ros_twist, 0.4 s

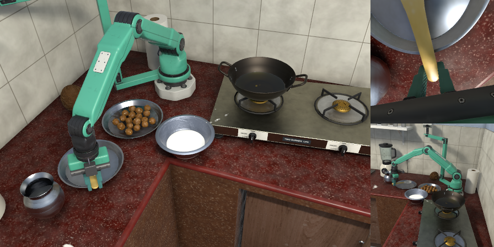R 422 -432 50, 7 -7 -100, 6 100 -6, 21. Camera 1169 -407 867, -71 27 -65, 39 92 -5

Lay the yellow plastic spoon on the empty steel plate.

twist: {linear: {x: 0.001, y: 0.001, z: -0.033}, angular: {x: 0.00, y: 0.00, z: 0.00}}
gripper: {position: 0.000}
